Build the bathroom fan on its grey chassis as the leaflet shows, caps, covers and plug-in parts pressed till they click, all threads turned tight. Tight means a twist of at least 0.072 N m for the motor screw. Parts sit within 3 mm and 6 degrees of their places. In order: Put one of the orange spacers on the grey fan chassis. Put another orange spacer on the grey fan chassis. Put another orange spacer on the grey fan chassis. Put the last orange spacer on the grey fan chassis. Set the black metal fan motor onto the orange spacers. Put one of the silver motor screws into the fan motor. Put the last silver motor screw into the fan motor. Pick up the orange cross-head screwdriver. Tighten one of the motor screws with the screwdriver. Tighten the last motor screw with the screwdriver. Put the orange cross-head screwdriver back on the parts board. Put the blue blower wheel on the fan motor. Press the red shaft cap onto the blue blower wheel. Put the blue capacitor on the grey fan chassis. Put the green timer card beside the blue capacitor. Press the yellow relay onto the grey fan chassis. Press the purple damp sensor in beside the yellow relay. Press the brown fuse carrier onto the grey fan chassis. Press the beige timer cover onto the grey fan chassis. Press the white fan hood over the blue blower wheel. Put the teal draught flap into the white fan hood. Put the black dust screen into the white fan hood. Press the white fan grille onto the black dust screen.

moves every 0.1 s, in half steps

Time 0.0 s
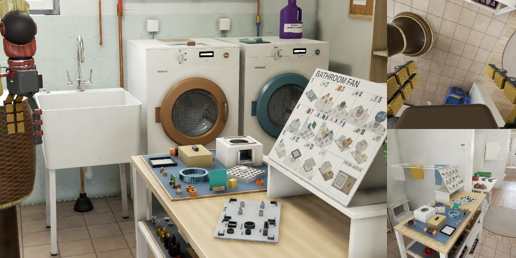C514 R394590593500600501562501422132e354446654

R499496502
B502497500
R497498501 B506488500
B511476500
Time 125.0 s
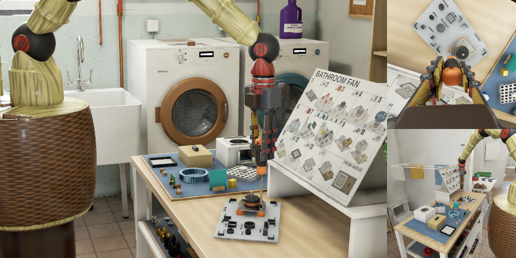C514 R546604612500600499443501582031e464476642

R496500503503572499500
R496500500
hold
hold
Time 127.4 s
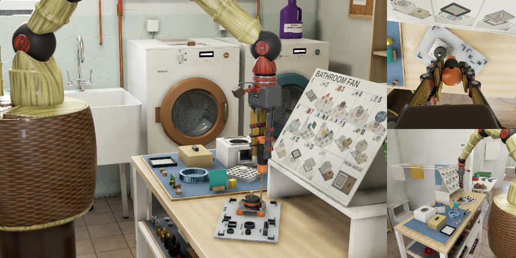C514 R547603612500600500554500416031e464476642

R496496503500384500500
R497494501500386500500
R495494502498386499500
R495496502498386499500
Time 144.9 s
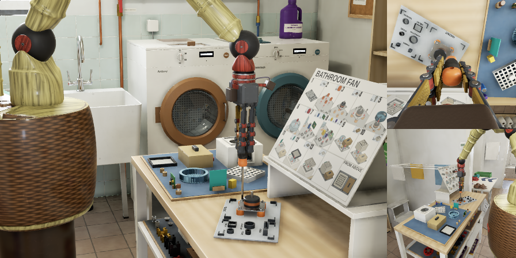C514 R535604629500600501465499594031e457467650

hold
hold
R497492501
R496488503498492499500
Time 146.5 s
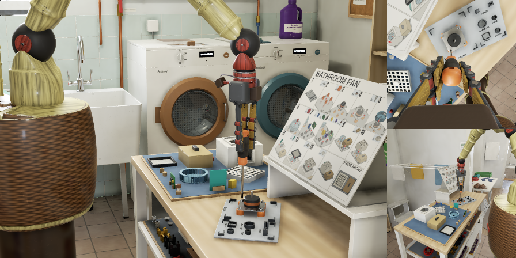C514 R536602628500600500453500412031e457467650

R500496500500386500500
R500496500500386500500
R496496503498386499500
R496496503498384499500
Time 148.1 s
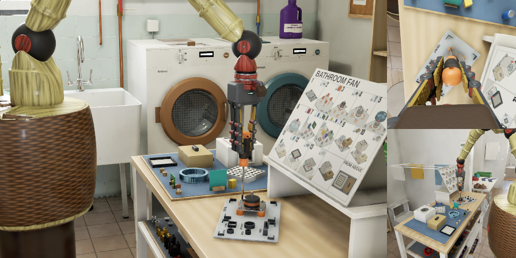C514 R536604629499600500592500540031e458468650

R496502498499610497500
R496502498499614497500
R500502496500616500500
R497502496500616500500
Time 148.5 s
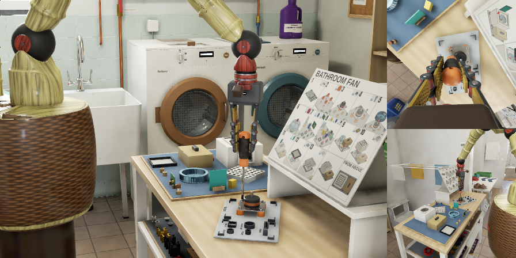C514 R536604629499600501592501461031e458468650

R497502496500616500500
R495502497498616499500
R495502497498616499500
R494502499498616499500
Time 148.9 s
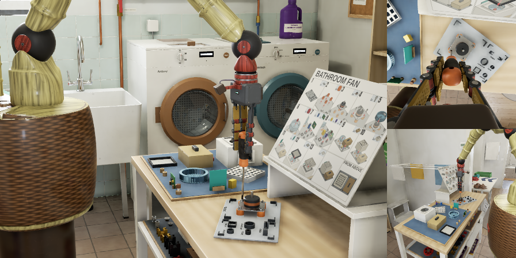C514 R536604628500600500533500406031e458468650

R495502496500616500500
R495500497500616500500
R495500497500618500500
R491500500498616499500
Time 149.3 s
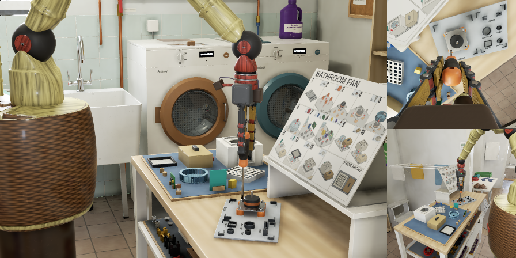C514 R536604628499600501452500412031e458468649

R492500503498616499500
R492500503498616499500
R493500501500616500500
R495500502500616500500
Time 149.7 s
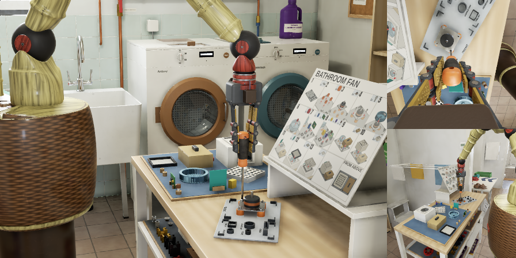C514 R535604628500600500403500475031e457467650

R495500502500616500500
R496500503500616500500
R493500501501616498500
R493500506499616497500
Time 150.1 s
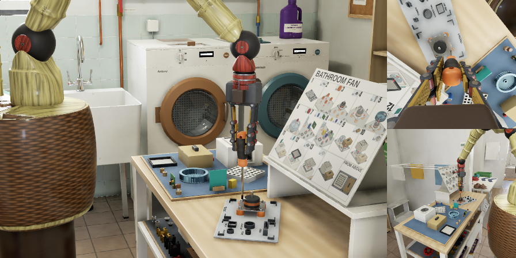C514 R535604628500600501416500555031e457467650

R497500505498616499500
R498500504500610500500
R500500500502572501500
R496500498501528498500
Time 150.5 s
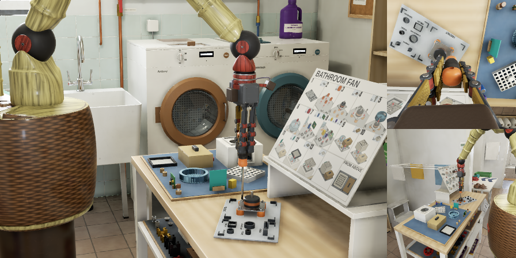C514 R535604629499600500464499593031e457467650

R496500500
hold
hold
R497494501
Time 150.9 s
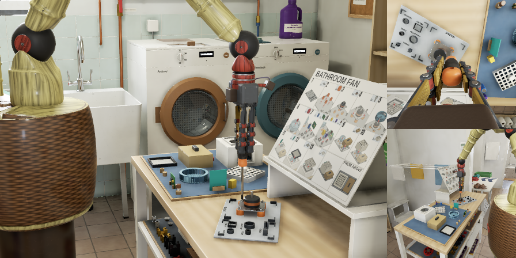C514 R535604629500600500464500593031e457467650

R498488499500494500500
R498488499500456500500
R496490498500414500500
R495494497500390500500
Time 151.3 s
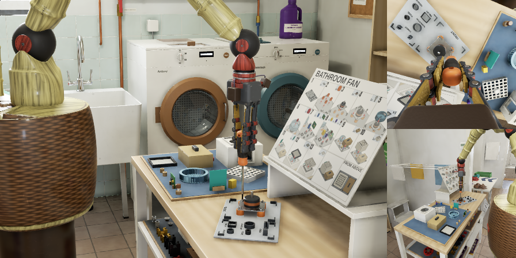C514 R535603628500600500430500571031e457467650

R497494496500386500500
R496496500498386499500
R497496501498386499500
R498496499500386500500
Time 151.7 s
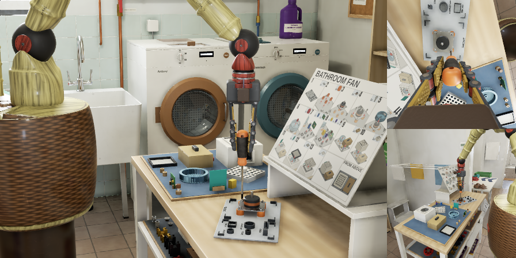C514 R535603628500600500400500496031e456466650

R499494497500384500500
R499496497500384500500
R499496497500386500500
R499496497500386500500
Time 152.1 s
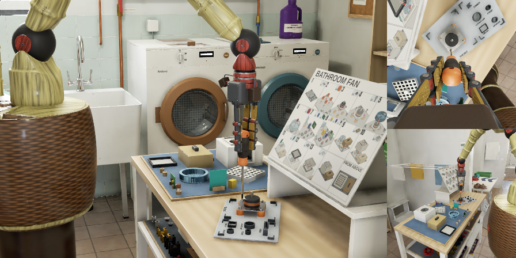C514 R535603628500600500435500424031e457467650

R497496501498386499500
R498496504498386499500
R498494504498386499500
R500494500500384500500
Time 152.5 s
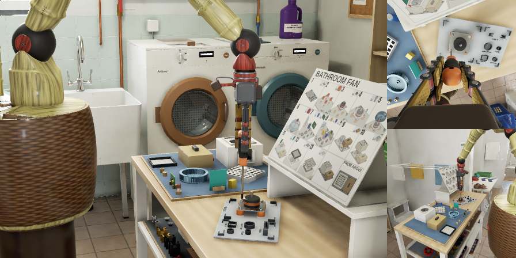C514 R536603628500600500513500401031e457467650

R500496500500384500500
R499498502500386500500
R496496505498386499500
R496494505498386499500
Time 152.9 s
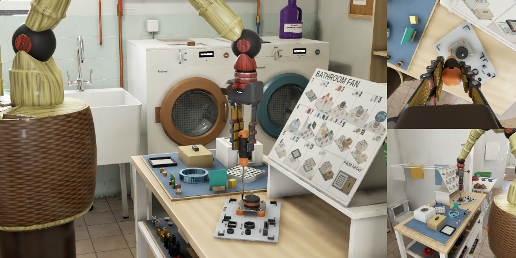C514 R536603628500600500582500442031e457467650

R496494505498386499500
R497496501500386500500
R496496500500384500500
R496496500500384500500
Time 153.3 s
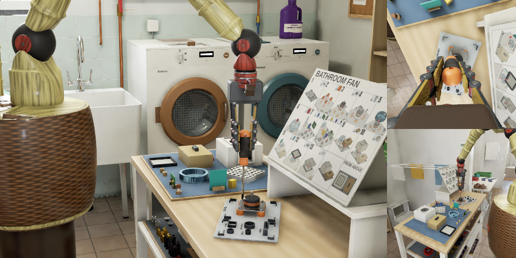C514 R536603629500600500598500522031e457467650

R494496504498394499500
R496504505498432499500
R497508501500480500500
R497506501500542500500
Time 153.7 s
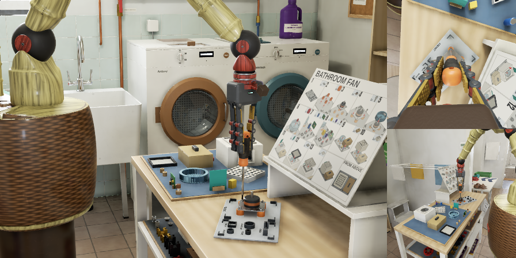C514 R536604629500600500584500555031e457467650

R499504497500588500500
R499504497500610500500
R499502497500616500500
R497502496500616500500
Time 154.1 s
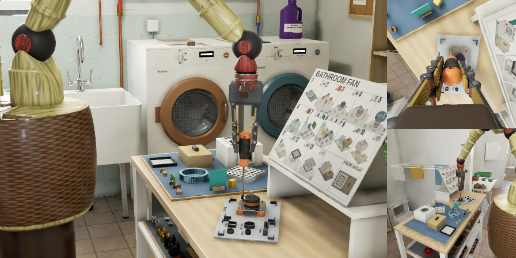C514 R536604629499600500598501480031e458468650

R496502498498616499500
R494502499499616497500
R497502496500616500500
R493502497501616498500
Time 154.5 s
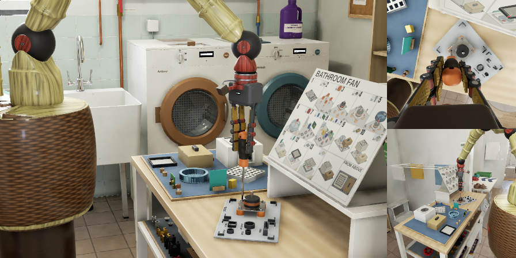C514 R536604628499600500552501415031e458468650

R497502496500618500500
R494502499498618499500
R495502497500616500500
R491502500499616497500
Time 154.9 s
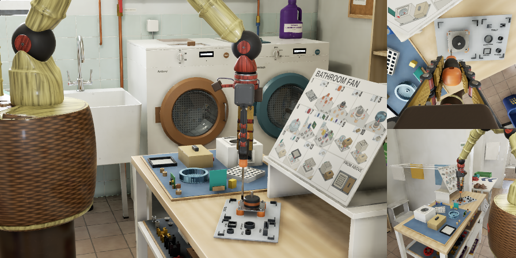C514 R536604628499600500472500404031e458468650

R491502500499616497500
R494502499500616500500
R496502500500616500500
R496502500500616500500
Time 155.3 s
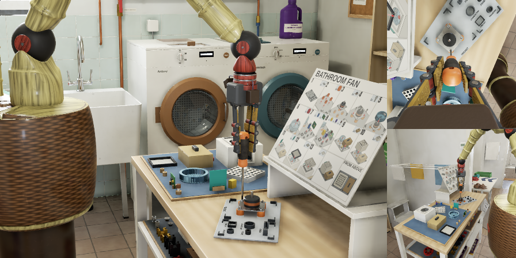C514 R535604628499600501410500456031e458468649

R494502504498616499500
R494502504498616499500
R496502505498616499500
R493502501501616498500
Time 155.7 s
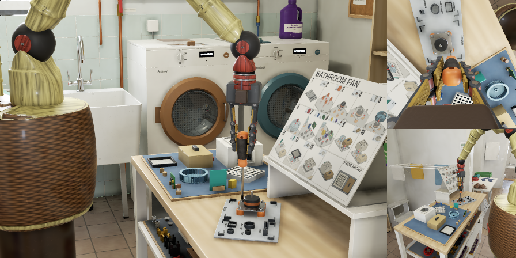C514 R535604628499600500407499536031e458468650

R496502500501616498500
R496500500501618498500
R497500505498610499500
R496500503498570499500
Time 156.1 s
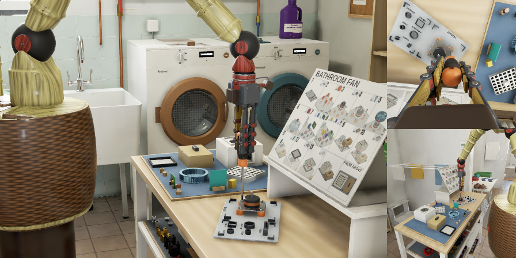C514 R535604629500600500459500591031e457467650

R496500503498528499500
hold
hold
R496494500
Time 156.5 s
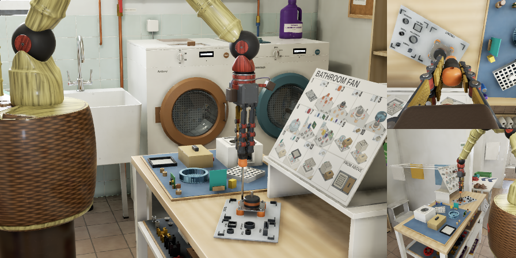C514 R535604629500600500464500593031e457467650

R498488499500494500500
R496488498500456500500
R497490496500412500500
R495494497500390500500
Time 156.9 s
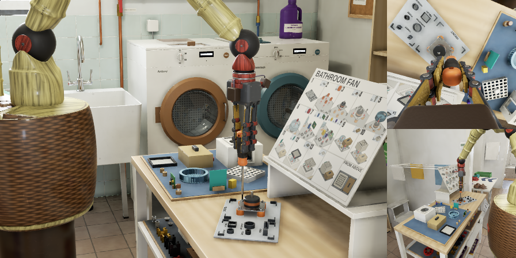C514 R535603628500600500429500571031e457467650

R496494500498386499500
R496496500498386499500
R497496496500386500500
R497496496500386500500
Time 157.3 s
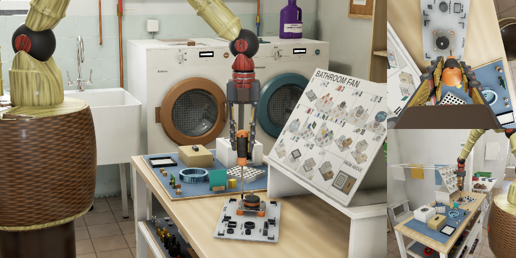C514 R535603628500600500400500496031e456467650

R499496497500386500500
R501496498500384500500
R501496498500384500500
R497496501498386499500
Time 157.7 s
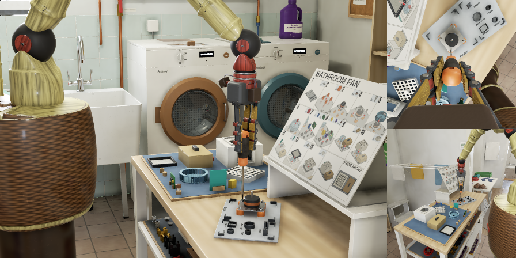C514 R536603627500600501435500424031e457467649

R499496502498386499500
R499494502498386499500
R500496500500386500500
R500496500500384500500
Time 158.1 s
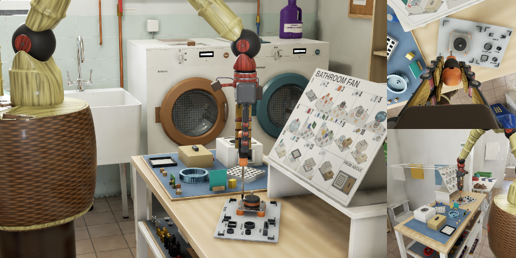C514 R536603628500600500512500401031e457467650

R499496502500384500500
R498494504498386499500
R496496505498386499500
R496496505498386499500
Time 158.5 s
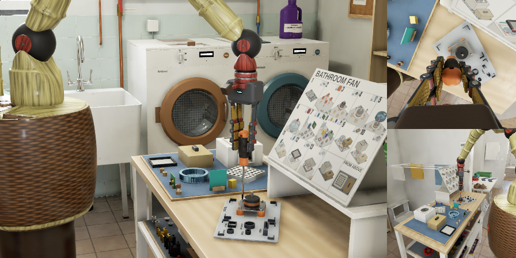C514 R536603628500600500582500442031e457467650

R496496503500386500500
R497494501500386500500
R497496501500384500500
R494496504498384499500
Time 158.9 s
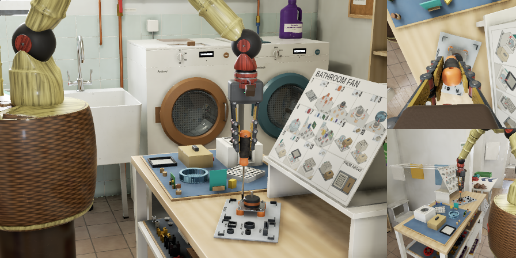C514 R536603629500600500598500522031e457467650

R493498506498394499500
R495502502500432500500
R497508501500480500500
R500508500500542500500
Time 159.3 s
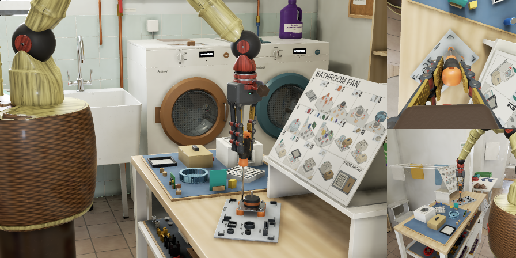C514 R536604629500600500584500555031e458468650

R499504497500588500500
R497504496501610498500
R495502496501616498500
R497502496500618500500
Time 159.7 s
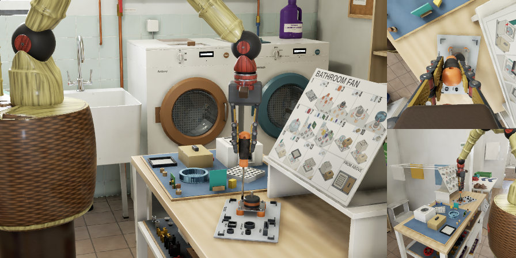C514 R536604629500600501598500480031e458468650

R497502496500616500500
R497502496500616500500
R496502500498616499500
R494502499498616499500
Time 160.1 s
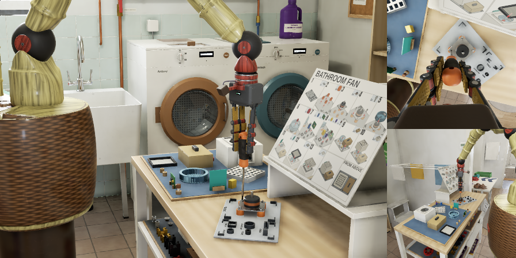C514 R536604628499600500552500414031e458468650

R496502500498616499500
R493502497501618498500
R493502497501618498500
R493502497501616498500
